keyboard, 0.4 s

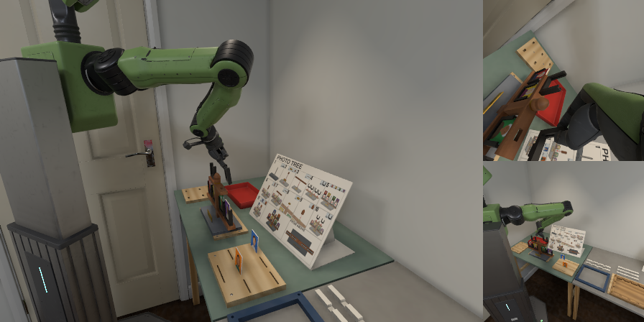R -76 302 970, 47 88 2, -16 6 98, 0, tips 15 34 125, 17 52 126, 7 44 69, -10 38 58. Base. Camera 558, -1 28 96, 100 3 0

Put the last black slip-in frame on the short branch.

> a26 f5 w1 q5 j4
